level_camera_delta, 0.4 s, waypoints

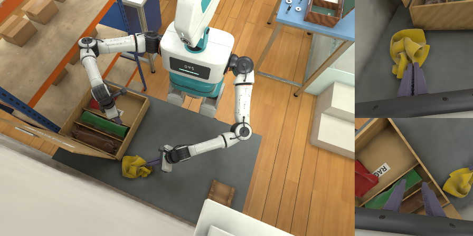R -327 991 442, 0 100 0, 38 0 -92, 40. L -181 1150 235, -73 68 -5, 5 12 99, 3. Base. Camera 1983, -2 91 41, 100 2 0

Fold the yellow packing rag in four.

L503497500500500500497 B500500500
